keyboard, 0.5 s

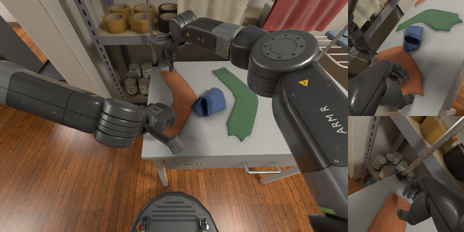R -26 394 557, 2 100 -5, -45 6 89, 36, tips 15 22 125, 21 72 125, 4 73 126, -12 73 122, -27 75 109. L -30 395 219, 1 100 3, -48 3 -88, 35, tips 15 -22 124, 21 -72 125, 4 -72 125, -13 -73 121, -28 -75 109. Base. Head 0 46. Camera 1252, 0 82 57, 100 0 0

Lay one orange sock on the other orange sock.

R> f19 w1 L> f18
